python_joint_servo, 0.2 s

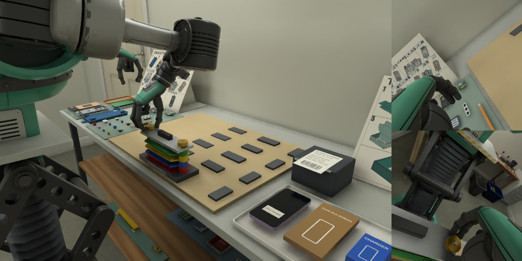R joints 79 9 -95 74 116 -88 -105, 352 59 122, -1 1 -100, -98 22 2, 30, tips 15 23 124, 24 69 125, 7 68 125, -10 40 66, -21 39 59. L joints 72 89 -78 119 64 -52 38, 455 356 210, -1 -1 -100, -100 1 1, 50, tips 15 -14 124, 23 -79 125, 6 -79 125, -10 -41 66, -22 -39 60. Torso joints 332. Base. Camera -77 -699 437, 59 72 -37, 77 -64 -3
right.servo_j([1.372, 0.150, -1.660, 1.289, 2.021, -1.531, -1.835])
right.gripper.move(0.030)
right.move_thumb(0.015, 0.023, 0.124)
right.move_index(0.024, 0.069, 0.125)
right.move_middle(0.007, 0.068, 0.125)
right.move_ring(-0.010, 0.040, 0.066)
right.move_little(-0.021, 0.039, 0.059)
left.servo_j([1.257, 1.554, -1.357, 2.081, 1.116, -0.908, 0.672])
left.gripper.move(0.050)
left.move_thumb(0.015, -0.014, 0.124)
left.move_index(0.023, -0.079, 0.125)
left.move_middle(0.006, -0.079, 0.125)
left.move_ring(-0.010, -0.041, 0.066)
left.move_little(-0.022, -0.039, 0.060)
torso.move(0.332)
base.move(0.000, 0.000, 0.000)

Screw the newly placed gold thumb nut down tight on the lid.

right.servo_j([1.370, 0.149, -1.661, 1.287, 2.021, -1.530, -1.836])
right.gripper.move(0.023)
right.move_thumb(0.015, 0.026, 0.124)
right.move_index(0.024, 0.065, 0.125)
right.move_middle(0.007, 0.064, 0.125)
right.move_ring(-0.010, 0.040, 0.065)
